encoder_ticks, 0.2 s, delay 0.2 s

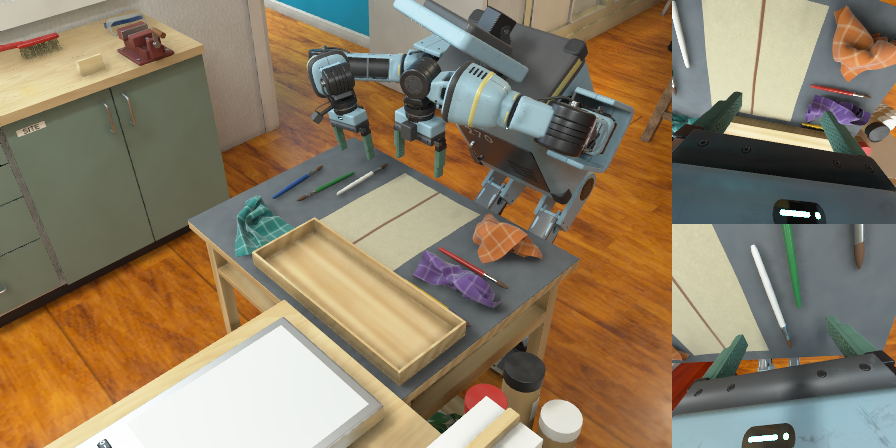R joints 122 57 -69 120 108 -98 68, 423 -224 936, -8 20 -98, -3 -98 -19, 110. L joints 154 21 -91 89 -62 100 -110, 486 68 1059, 0 0 -100, 0 100 0, 110. Torso joints 308. Base. Camera 1425 945 1890, -48 -62 -62, -76 65 -6
3434,2697,1257,3415,3277,929,2820,110,3795,2283,1009,3058,1345,3182,799,110,308,0,0,2048

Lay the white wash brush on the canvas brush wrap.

3530,2629,1160,3423,3254,919,2850,110,3795,2283,1009,3058,1344,3181,799,110,308,0,0,2048
